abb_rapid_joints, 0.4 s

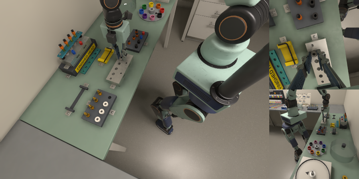R joints 1 30 44 122 -34 40 -49, 356 236 920, 1 0 -100, -91 -42 -1, 21. Torso joints 376. Camera -26 465 1430, 35 -27 -90, -68 -73 -5
MoveAbsJ [1.2,30.4,44.0,122.1,-33.9,39.6,-48.7], vmax, fine, tool0;
g_MoveTo 20.7;
Set_torso [375.7];

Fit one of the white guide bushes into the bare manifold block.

MoveAbsJ [0.7,31.3,43.3,122.3,-34.6,38.9,-48.3], vmax, fine, tool0;
g_MoveTo 0.0;
Set_torso [374.4];
